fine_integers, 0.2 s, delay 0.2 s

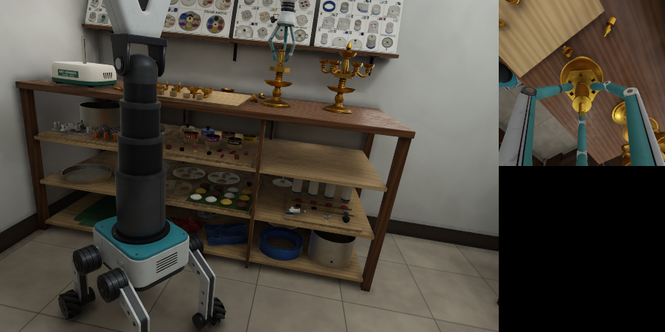R 10 -758 1020, 1 0 -100, -56 -83 0, 41, tips 0 -27 200, 23 13 200, -23 13 199. Base. Camera -877 544 1016, 58 -75 -33, -76 -64 10
984,-75845,101953,30021,-9248,94,4058,0,-2701,19950,2296,1348,19981,-2279,1338,19930,0,0,0

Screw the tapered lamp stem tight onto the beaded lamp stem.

952,-75886,101918,29748,-10140,89,3023,0,-2201,19950,1796,1048,19982,-1879,1138,19930,20,5,1
